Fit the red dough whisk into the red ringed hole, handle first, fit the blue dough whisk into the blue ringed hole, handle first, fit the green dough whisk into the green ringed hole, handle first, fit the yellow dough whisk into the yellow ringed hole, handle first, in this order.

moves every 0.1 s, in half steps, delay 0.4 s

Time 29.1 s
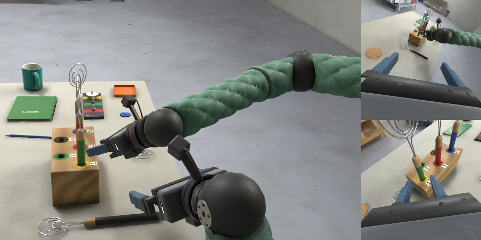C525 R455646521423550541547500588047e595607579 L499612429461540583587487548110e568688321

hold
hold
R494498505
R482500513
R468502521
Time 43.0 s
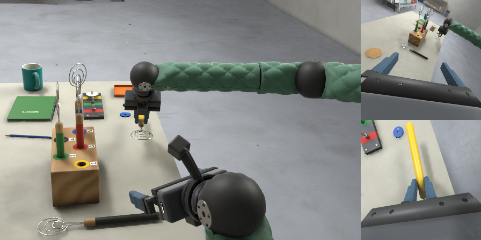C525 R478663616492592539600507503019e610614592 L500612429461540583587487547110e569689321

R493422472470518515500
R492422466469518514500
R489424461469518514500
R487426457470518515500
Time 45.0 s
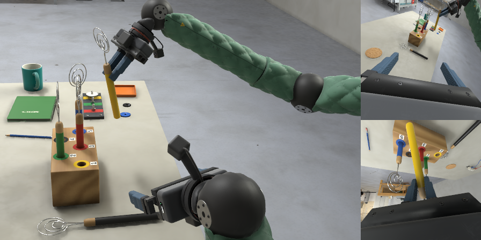C525 R457613558440569459565512425019e604630582 L499612429461540583587487547110e568689321

R473508411490506507500e470526446
R479520428497502504500e475518454
R489528456498500501500e484516468
R498524483
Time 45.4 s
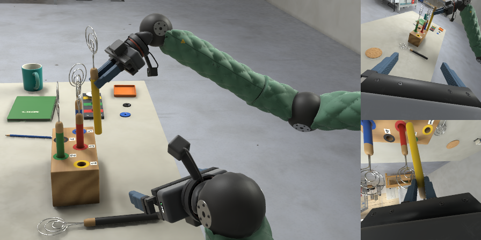C525 R449612539429554454555502416019e601640572 L500612429461540583587487548110e568688321

R503512496
hold
hold
R504510498
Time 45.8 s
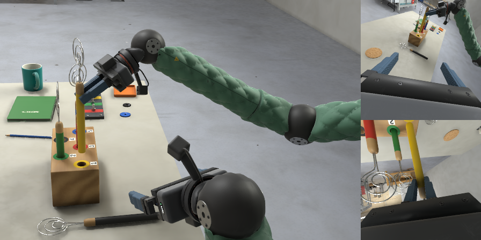C525 R445617526427550454553500415019e598644566 L499612428461540583587487547110e568688321

R504522498
R503526501
R504524503
R504528500
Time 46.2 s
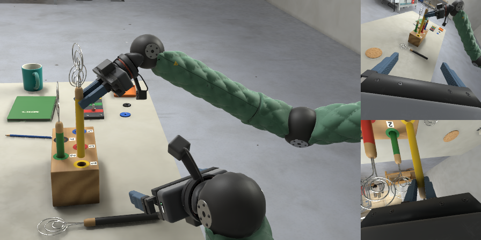C525 R445619526427550454553500415019e599645566 L500612428461540583587487548110e568688321

R504534500
R504544500
R503552501
R503554501
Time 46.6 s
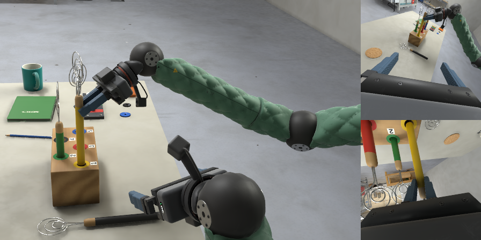C525 R445625526427550454553500415019e600649565 L499612429461540583587487547110e568688321

R504554500
R504544500
R502534499
R503522501
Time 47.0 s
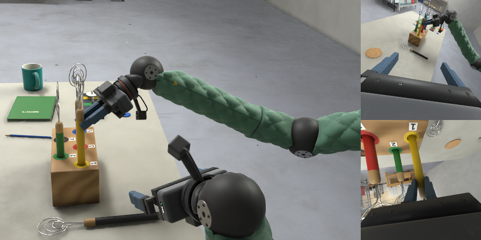C525 R445636526427550454553500415019e603654564 L500612429461540583587487547110e568688321

R503510501
hold
hold
R503496501
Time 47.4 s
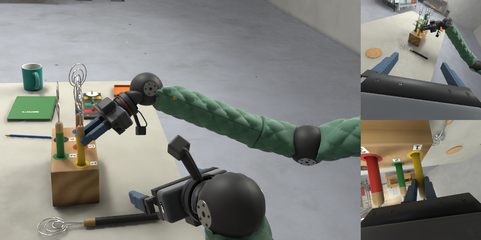C525 R445646526427550454553500415019e605658563 L499612429461540583587487547110e568688321

hold
hold
hold
hold
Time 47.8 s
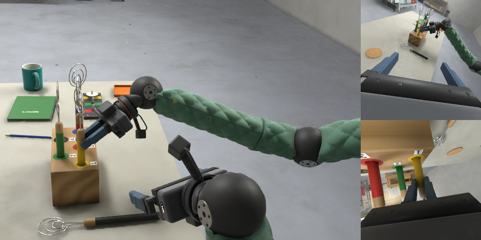C525 R445646526427550454553500415019e605659562 L499612429461540583587487547110e568688321

hold
hold
hold
R504496500500500500527
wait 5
R505496502
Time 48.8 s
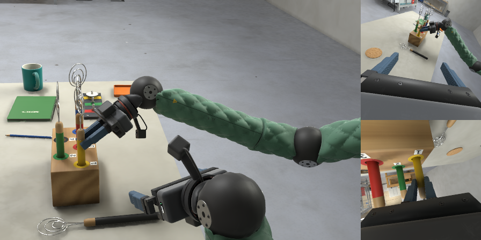C525 R445646526427550454553500415037e605659563 L499612429461540583587487547110e568688321

R515496508
R529494517
R547488528
R565482536502500499500
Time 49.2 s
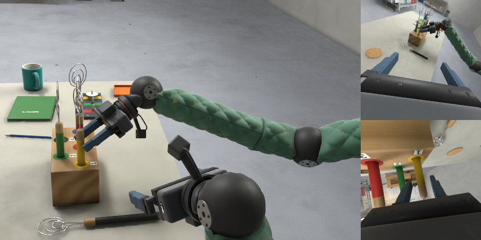C525 R445646526427550454553500415046e605659563 L499612429461540583587487547110e568688321

R582474542503500496500
R587468539505500493500
R591462539506500490500
R587462535506498490500
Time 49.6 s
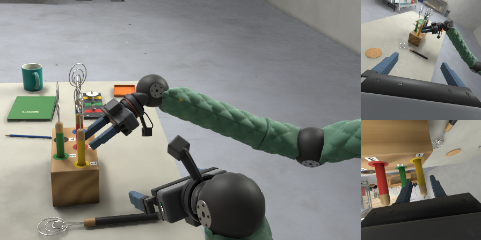C525 R452645530427551454553500415046e612662569 L499612429461540583587487547110e568688321

R581464531506498490500
R572468527504498491500
R552476519502498495500
R533482512503500496500
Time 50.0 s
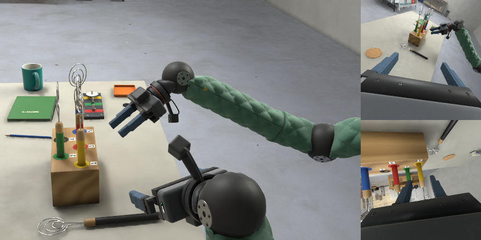C525 R471639539429556457552500415046e624661581 L500612429461540583587487547110e568688321

R515490504501500497500
hold
hold
R503498501
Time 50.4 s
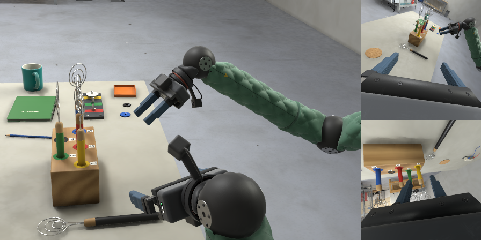C525 R484634544433561458553500415046e631659587 L500612429461540583587487547110e568689321

hold
hold
hold
R503496501
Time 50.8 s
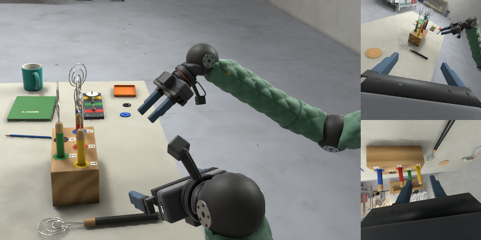C525 R485633544433562458553500415046e631659587 L499612429461540583587487547110e568689321

hold
hold
hold
hold
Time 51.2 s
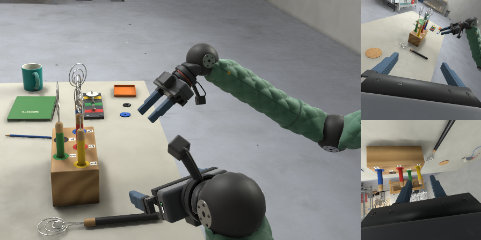C525 R485633544433562458553500415046e631659587 L500612429461540583587487547110e568689321

hold
hold
hold
hold
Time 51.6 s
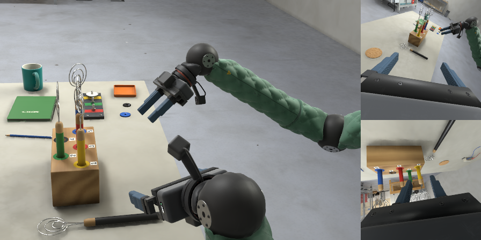C525 R485633544433562458553500415046e631659587 L499612429461540583587487548110e568689321

done
